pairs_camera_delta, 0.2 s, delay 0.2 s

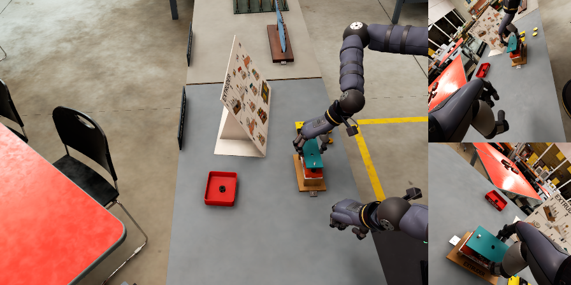R 323 28 1332, 6 70 71, -100 5 5, 49, tips 15 13 124, 24 77 125, 6 77 125, -10 42 56, -22 42 51. L 353 227 1056, 7 71 70, 57 55 -62, 13, tips 17 -27 106, 17 -68 108, 7 -43 74, -10 -40 66, -21 -39 59. Base. Camera 1923, -7 -71 -70

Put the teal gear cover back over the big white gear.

R: position x=+2 y=+2 z=+0 grip=-15 thumb thumb_x=+1 thumb_y=+22 thumb_z=-4 index index_x=-1 index_y=-11 index_z=-2 middle middle_x=+0 middle_y=-11 middle_z=-3 ring ring_x=+0 ring_y=+0 ring_z=+0 little little_x=+1 little_y=-1 little_z=+0 | L: position x=+0 y=+0 z=+0 thumb thumb_x=+1 thumb_y=+0 thumb_z=+1 index index_x=+1 index_y=+0 index_z=+0 middle middle_x=+0 middle_y=+0 middle_z=+0 ring ring_x=+0 ring_y=+0 ring_z=+0 little little_x=+0 little_y=+0 little_z=+0 | base forward=+0 left=+0 turn_left=+0.0
